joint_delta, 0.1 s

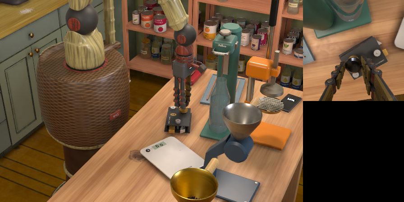R joints -21 4 40 109 0 26 -167, 434 157 92, 1 0 -100, 14 -99 0, 40. Torso joints 262. Camera 1482 -1096 1116, -59 61 -53, 72 70 -1

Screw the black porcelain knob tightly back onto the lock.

R499501500500499500562496
